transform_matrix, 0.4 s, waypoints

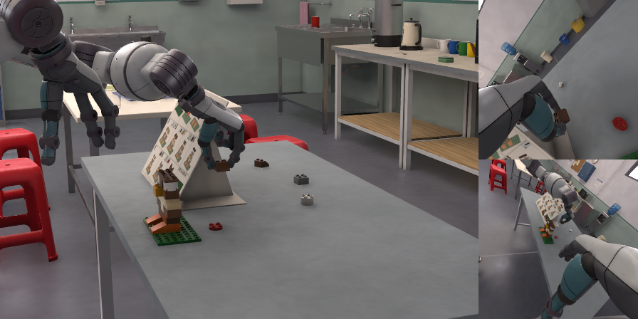R 386 -539 295, 1 0 -100, 66 75 0, 119, tips 21 -14 152, 30 130 154, 6 130 155. L 753 -57 136, -1 25 -97, -100 -5 -1, 13, tips 21 -34 153, 23 -80 154, 8 -55 79. Base. Camera 299 -1832 554, 26 94 -22, 96 -27 -2
right matrix: -0.748 0.664 0.006 0.386 0.664 0.748 0.000 -0.539 -0.005 0.004 -1.000 0.295; gripper: 0.119; thumb: 0.021 -0.014 0.152; index: 0.030 0.130 0.154; middle: 0.006 0.130 0.155
left matrix: 0.049 -0.999 -0.006 0.753 -0.966 -0.049 0.254 -0.057 -0.254 -0.007 -0.967 0.136; gripper: 0.013; thumb: 0.021 -0.034 0.153; index: 0.023 -0.080 0.154; middle: 0.008 -0.055 0.079
base: 0.000 0.000 0.000

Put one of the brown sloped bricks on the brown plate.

right matrix: -0.748 0.664 0.007 0.386 0.664 0.748 -0.001 -0.539 -0.005 0.004 -1.000 0.295
left matrix: 0.058 -0.998 -0.016 0.647 -0.962 -0.060 0.265 -0.081 -0.265 0.000 -0.964 0.174; gripper: 0.000; thumb: 0.024 -0.051 0.148; index: 0.026 -0.063 0.149; middle: 0.008 -0.056 0.079
